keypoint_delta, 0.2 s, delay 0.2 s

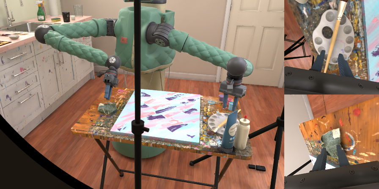R -194 613 1252, -14 77 -62, 15 64 75, 28. L 427 570 1060, 0 100 0, -73 0 68, 36. Camera 667, 0 43 90, 100 0 0

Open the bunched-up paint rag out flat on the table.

R489456453509550556515525570 L500500500
